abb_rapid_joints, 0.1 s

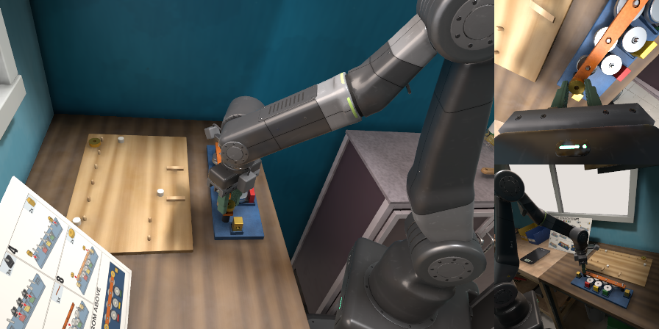R joints -12 31 100 0 50 -146, 483 24 924, 0 0 -100, -37 -93 0, 29. Torso joints 443. Base. Camera 335 555 1509, 18 -75 -64, -92 -36 17
MoveAbsJ [-12.1,30.6,99.8,0.1,49.6,-146.0], vmax, fine, tool0;
g_MoveTo 28.8;
Set_torso [443.4];
Set_base [0.0,0.0,0.0];

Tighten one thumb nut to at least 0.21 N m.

MoveAbsJ [-12.1,30.7,99.9,0.1,49.5,-125.6], vmax, fine, tool0;
g_MoveTo 0.0;
